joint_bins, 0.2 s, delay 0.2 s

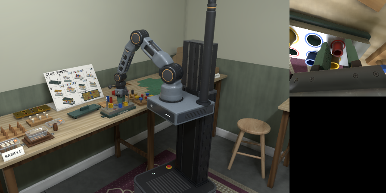R joints 66 43 111 0 25 -15, 228 -383 62, 0 0 -100, -78 -62 0, 33. Torso joints 547. Base. Camera 973 1133 733, -50 -79 -35, -85 53 -1

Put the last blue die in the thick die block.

128 122 130 128 132 128 97 128 128 128 128
